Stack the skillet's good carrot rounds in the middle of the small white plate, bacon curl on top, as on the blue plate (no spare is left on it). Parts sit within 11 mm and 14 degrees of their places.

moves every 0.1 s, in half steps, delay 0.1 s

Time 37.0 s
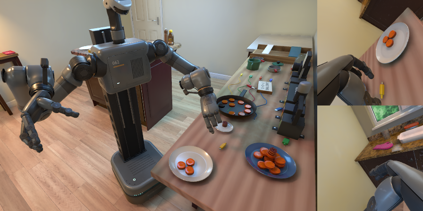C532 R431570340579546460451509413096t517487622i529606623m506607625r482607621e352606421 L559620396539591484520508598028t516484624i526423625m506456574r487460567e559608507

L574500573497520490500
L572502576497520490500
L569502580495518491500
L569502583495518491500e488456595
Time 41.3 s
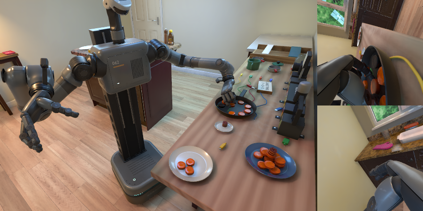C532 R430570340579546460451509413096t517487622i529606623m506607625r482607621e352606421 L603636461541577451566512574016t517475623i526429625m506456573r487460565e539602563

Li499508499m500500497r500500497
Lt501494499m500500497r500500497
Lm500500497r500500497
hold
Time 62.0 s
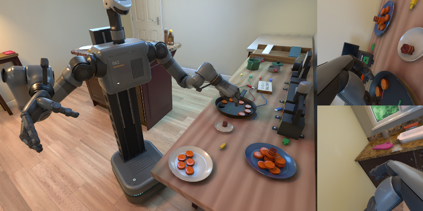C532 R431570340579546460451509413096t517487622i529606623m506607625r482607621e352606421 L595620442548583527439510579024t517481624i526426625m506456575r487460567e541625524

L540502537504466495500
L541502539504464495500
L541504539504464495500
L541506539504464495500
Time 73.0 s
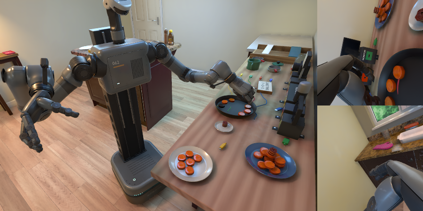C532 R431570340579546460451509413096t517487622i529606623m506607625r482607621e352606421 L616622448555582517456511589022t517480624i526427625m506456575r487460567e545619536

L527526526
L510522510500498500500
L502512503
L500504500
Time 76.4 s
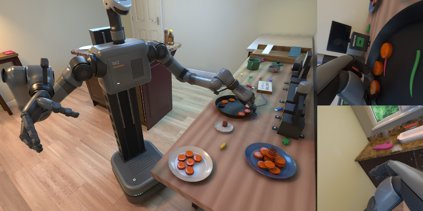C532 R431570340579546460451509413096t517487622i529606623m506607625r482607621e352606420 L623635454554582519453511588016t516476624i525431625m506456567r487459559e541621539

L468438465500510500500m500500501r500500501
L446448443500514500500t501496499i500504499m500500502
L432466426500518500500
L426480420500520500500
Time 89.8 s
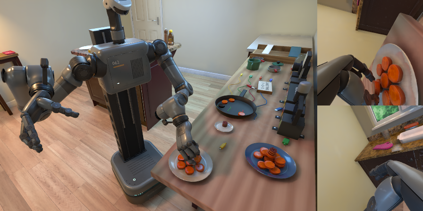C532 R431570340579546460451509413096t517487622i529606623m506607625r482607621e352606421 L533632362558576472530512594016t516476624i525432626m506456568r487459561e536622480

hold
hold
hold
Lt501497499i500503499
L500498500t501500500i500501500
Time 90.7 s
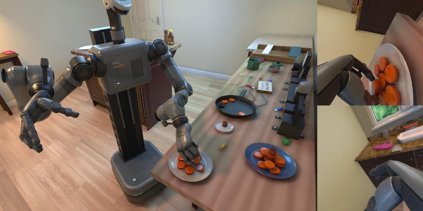C532 R431570340579546460451509413096t517487622i529606623m506607625r482607621e352606421 L532632362558576472531512594019t516478624i526430626m506456568r487459561e535622481

L512462516501492502500t500507500i501492500m500500503r500501502
L523448533502486503500t501506500i501493499m500500504r500501504
L541454555501476506500m500500505r500501505
L554468573502468508500i500499500
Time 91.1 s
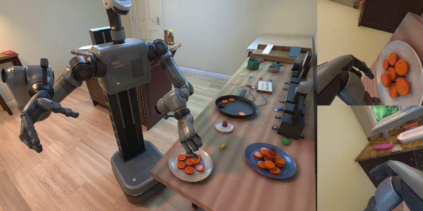C532 R431570340579546460451509413096t517487622i529606623m506607625r482607621e352606421 L536624367558578477523512597028t516484624i526423625m506456571r487460563e537621480

L559484582502464508500m500500503r500500502
L558490580502464508500i500501500r500500501
L557496578502464508500
L556498576502462508500
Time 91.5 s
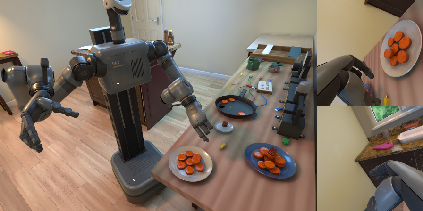C532 R431570340579546460451509413096t517487622i529606623m506607625r482607621e352606421 L548620385557582492497512599029t517485624i526423625m506456575r487460566e537624488

L554500573502462508500
L553500571501464509500
L553500571501464509500
L553500571501462509500
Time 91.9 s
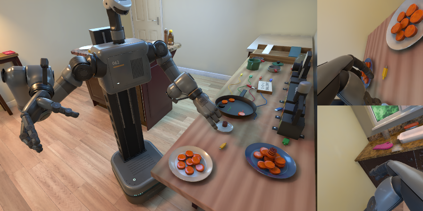C532 R431570340579546460451509413096t517487622i529606623m506607625r482607621e352606421 L560620402551586507469510595029t517485624i526423625m506456575r487460566e537627496

L552500570498462508500e502504527
L551500568498464508500
L549500569498464508500
L550500571497464506500
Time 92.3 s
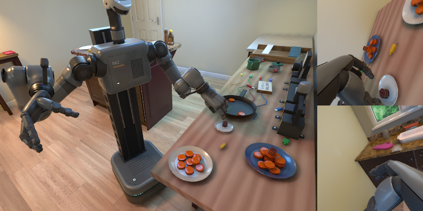C532 R431570340579546460451509413096t517487622i529606623m506607625r482607621e352606421 L570620418541589518444509582029t517485624i526423625m506456575r487460566e536629502

L550500571497464506500
L552500570497464506500
L552498570495464507500
L551500572494464506500
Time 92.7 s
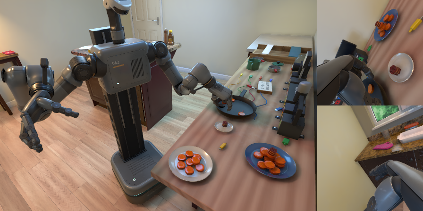C532 R431570340579546460451509413096t517487622i529606623m506607625r482607621e352606421 L581620434530592525423508564029t517485624i526423625m506456575r487460566e535630507

L552500574494464506500
L553500576496466505500
L555502579493464504500
L556504581493464504500e502500527
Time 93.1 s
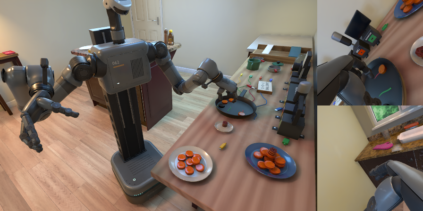C532 R431570340579546460451509413096t517487622i529606623m506607625r482607621e352606421 L592620451518595527409506541029t517485624i526423625m506456575r487460566e533631512

L557508583493466504500
L557512583494466501500
L548522572494470501500
L536528555496478500500
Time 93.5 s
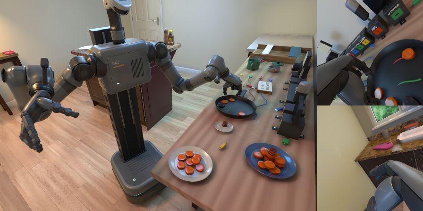C532 R431570340579546460451509413096t517487622i529606623m506607625r482607621e352606421 L604623469509597524401505515029t517485624i526423625m506456575r487460566e533631517

L521526532498486501500
L510520513
L503512505
hold
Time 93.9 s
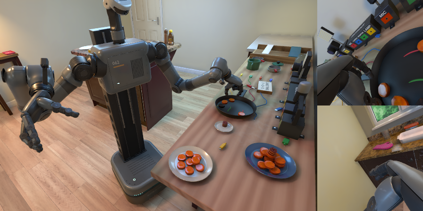C532 R431570340579546460451509413096t517487622i529606623m506607625r482607621e352606421 L608628475506597523400504506029t517485624i526423625m506456575r487460566e531632520

hold
hold
L501508497
L502516496500498500500
L502528499
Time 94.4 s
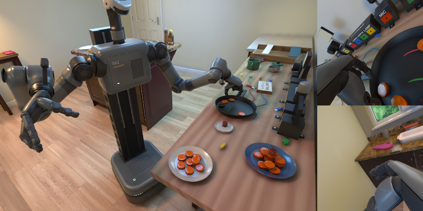C532 R431570340579546460451509413096t517487622i529606623m506607625r482607621e352606421 L608629475506597523400505506029t517485624i526423625m506456575r487460566e530633520

L500536500
L500532500
L500520500
hold
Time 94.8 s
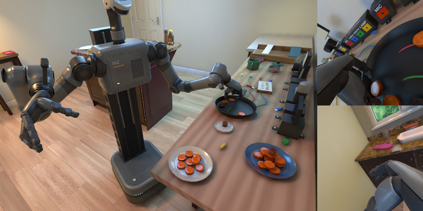C532 R431570340579546460451509413096t517487622i529606623m506607625r482607621e352606421 L608635475506597523400505505029t517485624i526423625m506456575r487460566e527634522

L500502500
hold
Lt500499500
Lt500497500i500503500
Lt500495500i499505500
hold
Lt500495500i499505500
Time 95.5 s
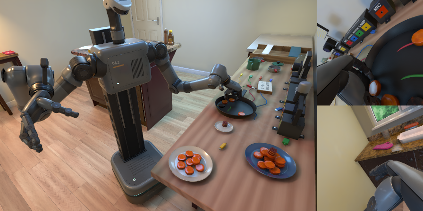C532 R431570340579546460451509413096t517487622i529606623m506607625r482607621e352606421 L608636475506597523400505505025t516482624i526425625m506456575r487460566e527634522

Lt500496500i499506500
Lt500496500
Lt500496500i499506500
Lt500495500i499507500
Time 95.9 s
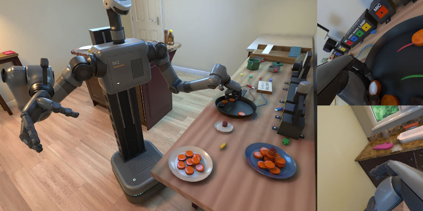C532 R431570340579546460451509413096t517487622i529606623m506607625r482607621e352606421 L608636475506597523400505505018t517477624i526430625m506456575r487460566e527634522

Lt501499499i500504499
Lt501495499i500507498m500500498r500500499
Lt501494498i499508497m500500497r500500497
Lt500492499
Lm500500497r500500497
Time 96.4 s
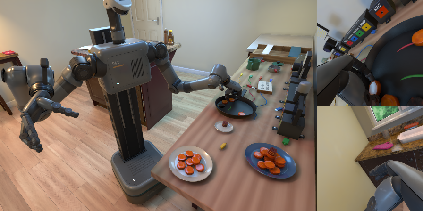C532 R431570340579546460451509413096t517487622i529606623m506607625r482607621e352606421 L608636475506597523400505505017t517477623i525431625m506456573r487460565e527634522

Lt501493499m500500497r500500497
Lm500500497
L500500500m500500497r500500497
L500490500
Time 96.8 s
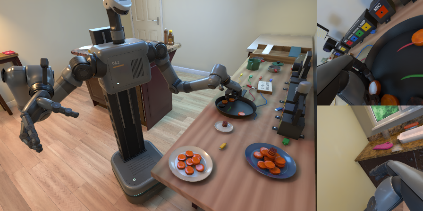C532 R431570340579546460451509413096t517487622i529606623m506607625r482607621e352606421 L608636475506597523400505505016t516476623i525431625m506456570r487460561e527634522

L499476498500502500500t501495499i499507499m500500497r500499498
L493452488500506500500t501496499i499505499
L482438473500510500500m500500499r500499500e528488481
L464442449500514500500m500500501r500499501
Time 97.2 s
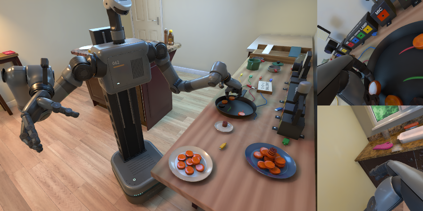C532 R431570340579546460451509413096t517487622i529606623m506607625r482607621e352606421 L608631474506597523400505507016t516477623i525432625m506456567r487459559e529633520

L447458429500518500500m500500502r500500502
L438474416500522500500
L436484412500524500500
L436492412500524500500
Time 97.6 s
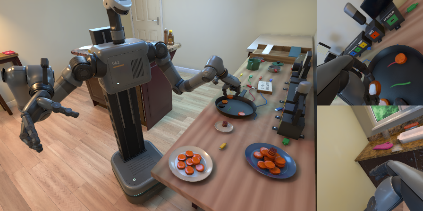C532 R431570340579546460451509413096t517487622i529606623m506607625r482607621e352606421 L597621459510597522402505521017t516477623i525432625m506456568r487459561e532632513

L436498412498524501500e498498464
L436500412499524503500
L436500412500526500500
L436500412500528500500t501494499i499506499
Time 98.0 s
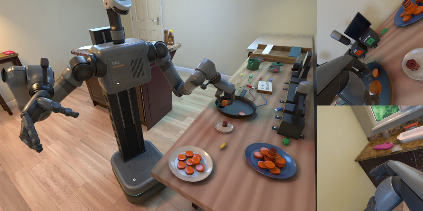C532 R431570340579546460451509413096t517487622i529606623m506607625r482607621e352606421 L583620440514597520408505538017t516477623i525432625m506456568r487459561e532632504

L434500413498528501500t501495499i499505499m500500499r500500499
L435500415498528501500
L437500414498526501500m500500501
L436500412498526501500m500500501r500500501
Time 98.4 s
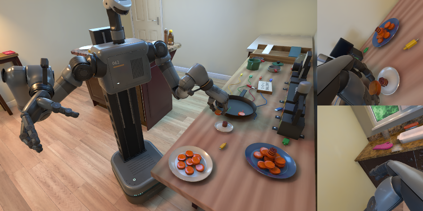C532 R431570340579546460451509413096t517487622i529606623m506607625r482607621e352606421 L569620420518597517418505557016t516477623i525432625m506456568r487459560e530631495

L436500412498528501500
L436500412500528500500e499482454
L434500413500528500500e517472458
L437500414498526501500t501494500m500500499r500500499e517470458
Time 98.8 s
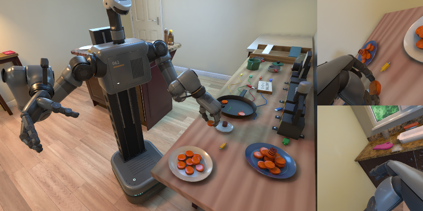C532 R431570340579546460451509413096t517487622i529606623m506607625r482607621e352606421 L555620400521597513431505572016t516477623i525432625m506456569r487459561e528628484

L438500416498526501500t501493499i499506498e518464455
L436500412498526501500i499507498m500500498r500499498e511462452
L437502414498524501500r500499498e511458452
L435508415498522501500m500499498e513454451
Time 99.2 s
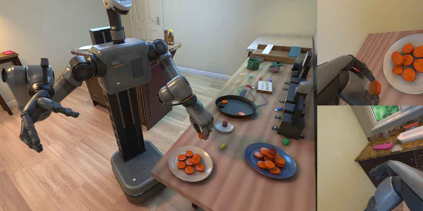C532 R431570340579546460451509413096t517487622i529606623m506607625r482607621e352606421 L541620381524597509447505585016t516477624i525432625m506456567r487459560e532620474

L439514418498522501500e510454453
L450520429499518503500e508458461
L462526446498514504500e503470473
L479528468497508502500
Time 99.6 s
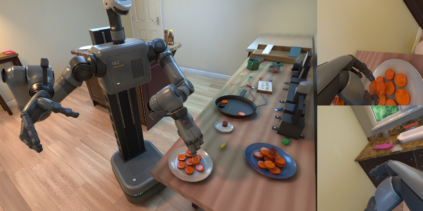C532 R431570340579546460451509413096t517487622i529606623m506607625r482607621e352606420 L528623363525597506461504592017t516477623i525432625m506455566r487458559e534610463

L490524487498504501500
L498512497t502494499i500506499
Lt502496499i500504499m500501501
Lm500501502r500500501
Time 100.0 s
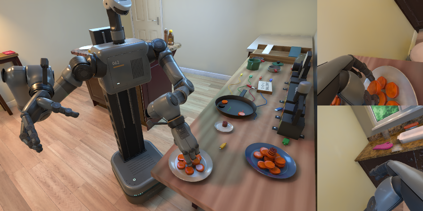C532 R431570340579546460451509413096t517487622i529606623m506607625r482607621e352606420 L525628358524597505464505593017t516477623i525432625m506455566r487458559e533608461

Lt501496499r500501502
L500500500m500500502
L500506500
L500510500
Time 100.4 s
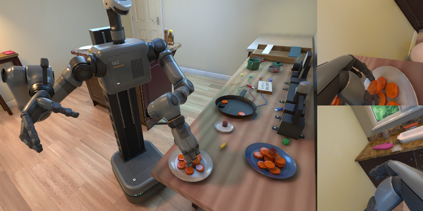C532 R431570340579546460451509413096t517487622i529606623m506607625r482607621e352606420 L525628358524597504464505593017t517477623i525431625m506456568r487459560e533608461

L500518500e505500504
L499524498e507498505
L502520499e507500505
L500512500
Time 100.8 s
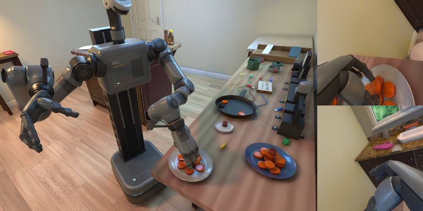C532 R431570340579546460451509413096t517487622i529606623m506607625r482607621e352606421 L525632358524597504464505593017t517477623i525431625m506456568r487459561e534608462

L500504500
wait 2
Lt500498500i500502500
L500498500t501500500i500501500
Lt500501500i500499500
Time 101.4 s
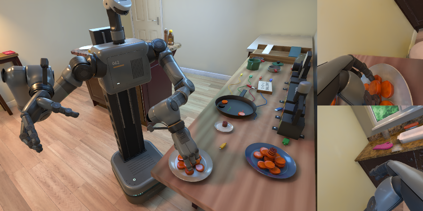C532 R431570340579546460451509413096t517487622i529606623m506607625r482607621e352606420 L525634358524597504464505593017t517477623i525431625m506456568r487459561e534609462

L498496501t500502500i500498500
L498488501t500502500i500497500
L504478502t500503500i500497500
L518460511t500505500i501494500m500500503r500500502
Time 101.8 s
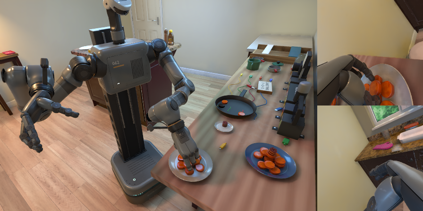C532 R431570340579546460451509413096t517487622i529606623m506607625r482607621e352606420 L525632358524597504464505593020t517479623i526429625m506456568r487459561e534608462

L535448524500502500500m500500504r500501504
L558454540499504498500m500500505r500501505
L578470555501504497500
L586482561501506497500m500500503r500500502
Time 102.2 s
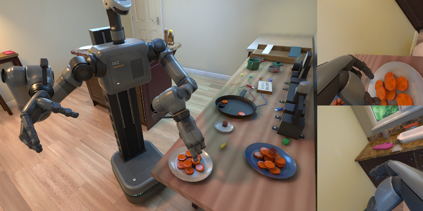C532 R430570340579546460451509413096t517487622i529606623m506607625r482607621e352606421 L532623363525597503466506594027t517483623i526423625m506456572r487460564e540608466

L587490563502510496500r500500501
L587496563501514495500r500500501e551500577
L587498563500516493500
L587500563501520490500
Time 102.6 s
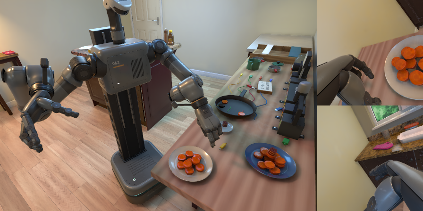C532 R431570340579546460451509413096t517487622i529606623m506607625r482607621e352606421 L551620377528596502473506596028t517484623i526423625m506456575r487460566e550609481

L587502563501524490500
L584500565500526488500
L580500567499530487500
L572500565498532485500
